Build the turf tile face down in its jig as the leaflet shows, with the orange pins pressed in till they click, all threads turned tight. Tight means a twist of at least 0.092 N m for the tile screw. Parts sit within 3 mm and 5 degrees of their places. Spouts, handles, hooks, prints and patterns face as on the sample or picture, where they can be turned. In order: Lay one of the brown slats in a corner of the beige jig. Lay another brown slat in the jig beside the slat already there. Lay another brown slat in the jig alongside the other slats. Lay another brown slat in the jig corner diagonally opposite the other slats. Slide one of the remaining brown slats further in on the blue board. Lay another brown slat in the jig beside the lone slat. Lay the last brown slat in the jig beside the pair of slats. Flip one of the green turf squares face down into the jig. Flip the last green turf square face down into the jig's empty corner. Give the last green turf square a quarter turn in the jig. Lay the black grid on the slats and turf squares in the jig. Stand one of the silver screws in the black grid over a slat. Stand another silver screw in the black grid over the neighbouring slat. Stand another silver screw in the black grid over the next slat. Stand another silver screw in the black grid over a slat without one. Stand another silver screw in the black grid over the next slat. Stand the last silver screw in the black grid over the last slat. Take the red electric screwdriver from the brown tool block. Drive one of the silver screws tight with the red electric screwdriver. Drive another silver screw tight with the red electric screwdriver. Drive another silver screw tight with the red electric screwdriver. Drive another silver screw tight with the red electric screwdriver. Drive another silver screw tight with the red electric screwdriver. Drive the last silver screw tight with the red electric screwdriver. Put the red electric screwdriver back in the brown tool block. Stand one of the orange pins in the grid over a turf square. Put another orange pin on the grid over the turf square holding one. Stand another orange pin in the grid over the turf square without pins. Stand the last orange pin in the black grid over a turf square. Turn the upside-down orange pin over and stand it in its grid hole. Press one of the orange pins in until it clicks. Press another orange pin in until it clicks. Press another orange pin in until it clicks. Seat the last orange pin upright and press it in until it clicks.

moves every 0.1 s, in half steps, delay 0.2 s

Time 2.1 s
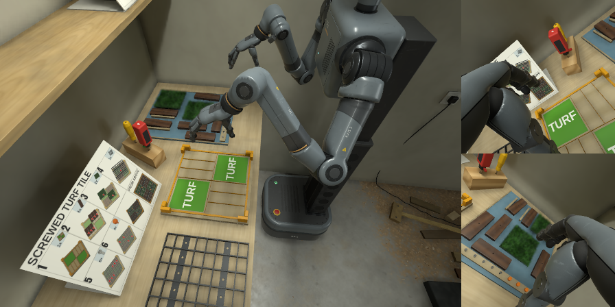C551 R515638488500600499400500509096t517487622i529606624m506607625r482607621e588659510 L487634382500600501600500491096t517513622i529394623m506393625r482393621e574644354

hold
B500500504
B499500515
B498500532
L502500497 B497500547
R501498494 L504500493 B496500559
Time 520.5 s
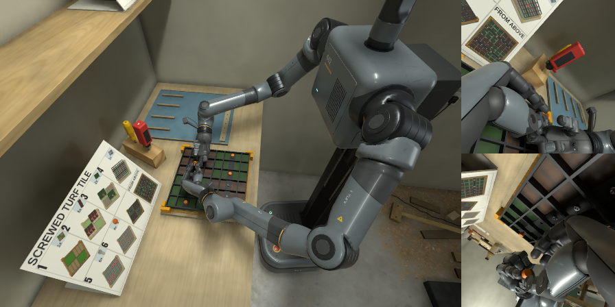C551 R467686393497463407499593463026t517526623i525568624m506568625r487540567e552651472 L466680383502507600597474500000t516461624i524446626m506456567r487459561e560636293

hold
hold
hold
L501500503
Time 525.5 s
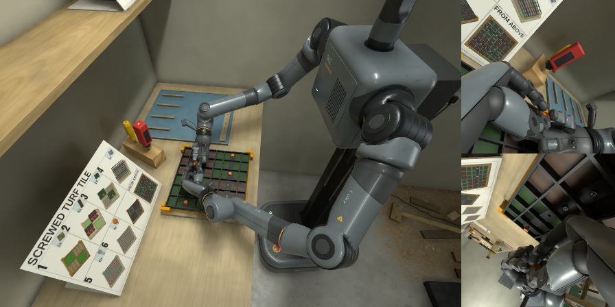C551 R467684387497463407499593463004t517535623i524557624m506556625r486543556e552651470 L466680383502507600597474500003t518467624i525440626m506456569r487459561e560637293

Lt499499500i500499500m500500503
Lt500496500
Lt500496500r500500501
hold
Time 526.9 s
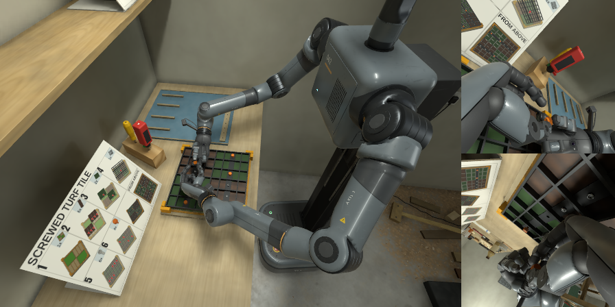C551 R467684388497464407499593464004t517535623i524556624m506555624r486543556e552651471 L466679377502507600597474499011t517473623i525435625m506456575r487460567e560634290

R495502501524484523500 L477524404495508504500
R494500499524484526500 L478524402494506506500
R496498495523486525500 L479524405494506506500
R496498495523486525500 L480524407495508504500
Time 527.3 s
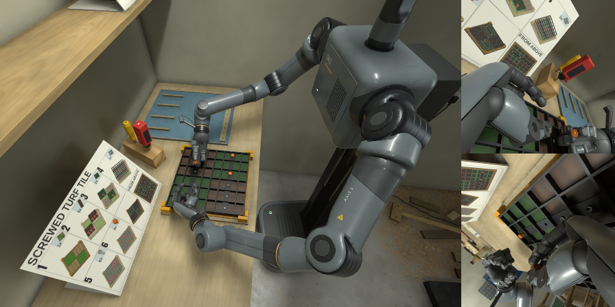C551 R467685389509476403490596475004t517535623i524556624m506555624r486543556e548649472 L462683358507510599597477495011t517473623i525435625m506456575r487460567e555628288

R494498494524484523500 L482520423496506502500
R494500494525484524500 L487514446496504502500
R497500494524484526500 L493508468
R498498492523484525500
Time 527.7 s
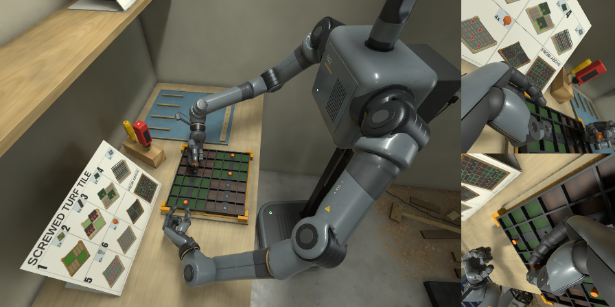C551 R466686388523496403474596489004t517535623i524556624m506555624r486543556e544646474 L457688339512514598598480491011t517473623i525435625m506456575r487460567e548628293

R497496494524484523500
R497496494525484524500
R498498492524484526500t500514495i500494498m500491496e483482506
R496498491523486525500
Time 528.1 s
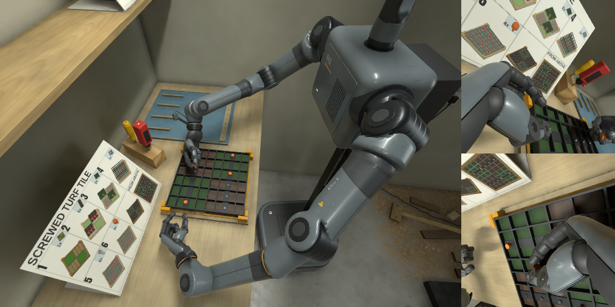C551 R466686387534518408457590502004t517535623i524556624m506555624r486543556e540642474 L457689335513514598598481490011t517473623i525435625m506456575r487460567e546629296

R498500492523486525500
R498500492524484523500
R498498492524484523500
R498498492523484525500
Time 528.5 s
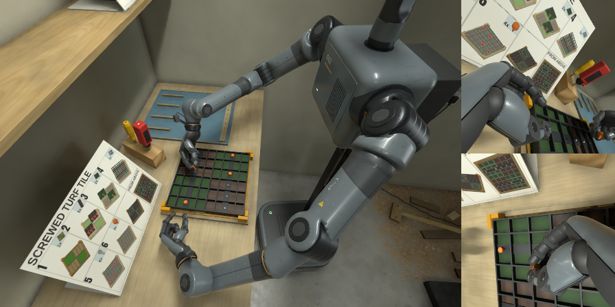C551 R465687386539541417440579511004t516535623i524556624m506556625r486543556e537639475 L456689335512515598598481491011t517473623i525435625m506456575r487460567e546629296

R501500491524484526500
R499498490524484526500
R499498490524484523500
R499500490524486523500
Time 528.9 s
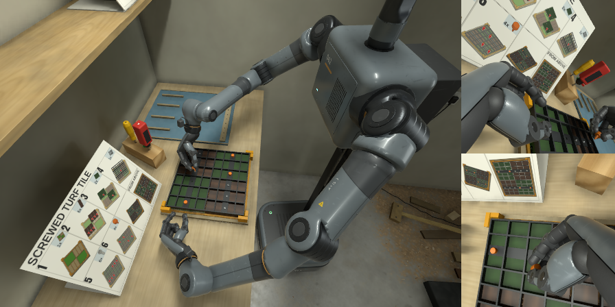C551 R465688385539562431425564516004t516535623i524556624m506556625r486543556e534637474 L456689335512515598598481491011t517473623i525435625m506456575r487460567e546629296

R501502491523486525500
R502500489523484525500
R502500489523484525500
R501502491524484526500
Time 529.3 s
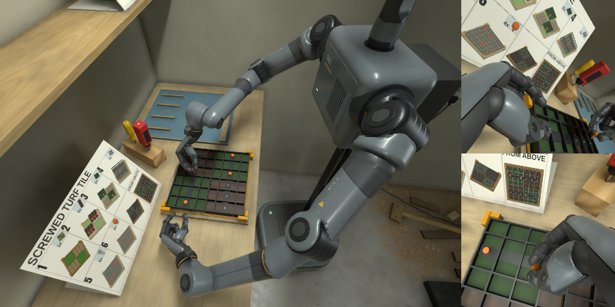C551 R464688383533579448413546516004t516535623i524556624m506556625r486543556e531635473 L456689335512515598598481491011t517473623i525435625m506456575r487460567e546629296

R501504491525484524500
R501504491524484523500
R501506491523484525500
R502506489523484525500
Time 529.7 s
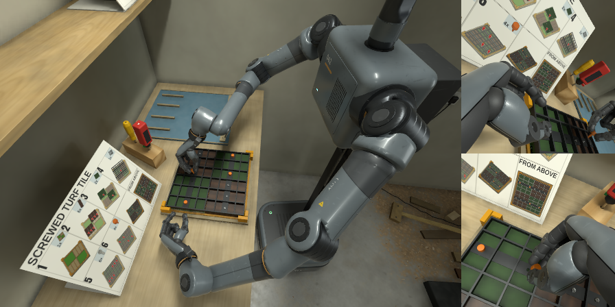C551 R464689382522592467404527511004t516535623i524556624m506556625r486543556e529634470 L457689335512515598598481491011t517473623i525435625m506456575r487460567e546629296

R502510489524486523500e489492487
R501512491523486525500
R501518491522486522500
R502528492518488517500
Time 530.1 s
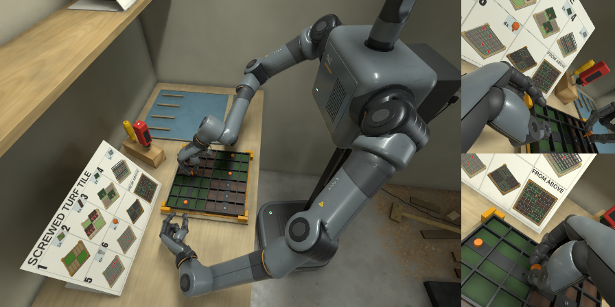C551 R464691380507599486400508502004t516535623i524556624m506556625r486543556e527633467 L457689335512515598598481491011t517473623i525435625m506456575r487460567e546629296

R502534497511492513500m500490495
R502536501
R500528500502498501500
R500512500
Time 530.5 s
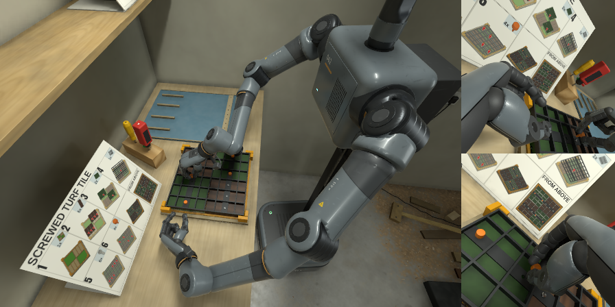C551 R463696379494600499400494493004t516535623i524556624m506555625r486543556e527634464 L456689335512515598598481491011t517473623i525435625m506456575r487460567e546629296

hold
hold
hold
hold
